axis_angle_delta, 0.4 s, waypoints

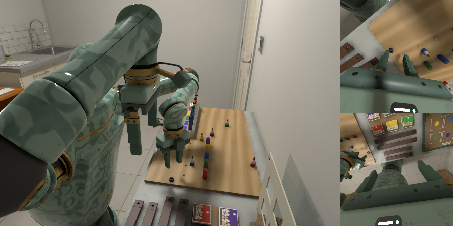R 377 -165 341, 0 0 -100, 0 -100 0, 110. L 397 74 80, 1 1 -100, 70 72 1, 38. Base. Camera 512 -562 590, -18 88 -43, 98 19 -1

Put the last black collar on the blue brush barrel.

right position: 0.0 0.0 0.0
left position: -0.1 -2.0 -1.9; rotation: -0.57 0.01 -0.82 0.9
base: 0.0 0.0 0.0
